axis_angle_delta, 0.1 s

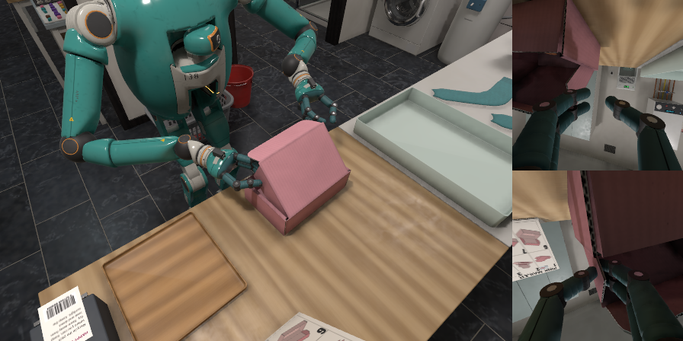R 571 -112 918, 94 33 1, -33 94 8, 0, tips 0 -8 144, 12 5 147, -12 7 147. L 532 172 935, 93 -28 -25, 28 96 -6, 21, tips 0 20 145, 12 -18 147, -12 -18 147. Base. Camera 932 -398 1480, -52 40 -75, 63 78 -2

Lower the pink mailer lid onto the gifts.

right position: 0.0 0.0 -0.1; rotation: 0.90 0.25 0.35 0.2; thumb: 0.0 2.0 -1.1; index: 0.0 -1.8 -1.0; middle: 0.0 -2.2 -1.3
left position: 1.4 0.9 1.9; rotation: 0.18 0.98 0.04 13.6; gripper: 2.1; thumb: 0.0 0.0 0.0; index: 0.0 0.0 0.0; middle: 0.0 0.0 0.0
base: 0.0 0.0 0.0
